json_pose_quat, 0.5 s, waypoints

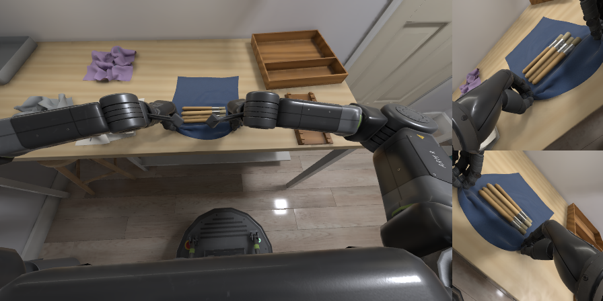R 468 -53 19, 1 1 -100, 98 21 1, 0, tips 16 40 126, 22 53 126, 4 51 127, -13 47 121, -28 49 109. L 475 156 17, 1 -1 -100, -98 20 -1, 0, tips 16 -41 123, 21 -55 125, 4 -54 125, -13 -52 122, -27 -53 109. Base. Head -3 54. Camera 150 -3 474, 44 -3 -90, -5 -100 1
{"right": {"position": [0.468, -0.053, 0.019], "rotation": [0.002, 0.630, 0.777, 0.006], "gripper": 0.000, "thumb": [0.016, 0.040, 0.126], "index": [0.022, 0.053, 0.126], "middle": [0.004, 0.051, 0.127], "ring": [-0.013, 0.047, 0.121], "little": [-0.028, 0.049, 0.109]}, "left": {"position": [0.475, 0.156, 0.017], "rotation": [0.003, -0.632, 0.775, -0.006], "gripper": 0.000, "thumb": [0.016, -0.041, 0.123], "index": [0.021, -0.055, 0.125], "middle": [0.004, -0.054, 0.125], "ring": [-0.013, -0.052, 0.122], "little": [-0.027, -0.053, 0.109]}, "base": [0.000, 0.000, 0.000], "head": [-0.055, 0.938]}

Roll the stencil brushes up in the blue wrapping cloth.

{"right": {"position": [0.470, -0.054, 0.029], "rotation": [-0.013, 0.630, 0.777, -0.011], "thumb": [0.016, 0.058, 0.120], "index": [0.020, 0.041, 0.122], "middle": [0.005, 0.045, 0.124], "ring": [-0.013, 0.048, 0.122]}, "left": {"position": [0.477, 0.156, 0.027], "rotation": [-0.011, -0.632, 0.775, 0.012], "thumb": [0.016, -0.046, 0.122], "index": [0.021, -0.052, 0.123], "middle": [0.004, -0.052, 0.124], "ring": [-0.013, -0.051, 0.122], "little": [-0.027, -0.052, 0.109]}}
